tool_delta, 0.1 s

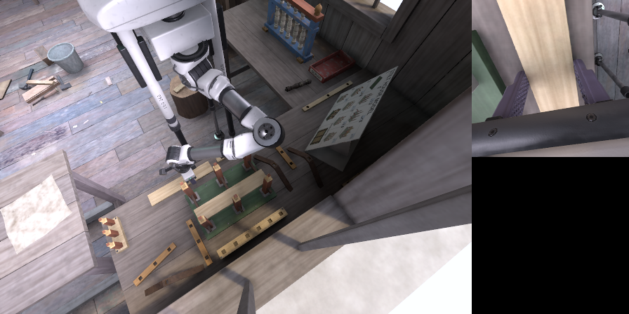R -271 938 356, 0 100 1, -53 -1 85, 58. Base. Camera 956, -6 90 43, 100 6 0

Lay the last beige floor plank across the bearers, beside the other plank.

R500499488500500500490
